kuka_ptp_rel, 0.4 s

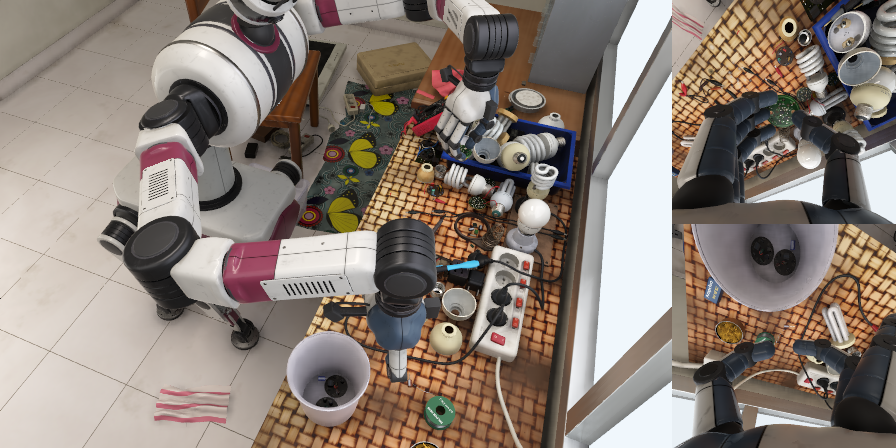R joints 142 59 91 75 94 105 80, 698 -460 144, 0 0 -100, -45 89 0, 18, tips 0 -19 129, 23 103 129, 0 17 130, -23 103 129. L joints 144 8 93 68 -76 -101 -70, 701 2 178, 0 0 -100, 67 74 0, 25, tips 0 18 144, 23 -16 145, 0 -24 147, -23 -16 145. Torso joints 18. Camera 750 -806 844, -24 60 -76, 93 37 0

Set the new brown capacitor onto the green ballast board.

R: PTP_REL {A1 0.30, A2 -1.30, A3 -0.80, A4 -1.41, A5 0.21, A6 -0.42, A7 16.10}
R: GRIP(17.9)
L: PTP_REL {A1 0.01, A2 0.03, A3 0.01, A4 0.08, A5 0.01, A6 0.00, A7 0.05}
L: GRIP(10.0)
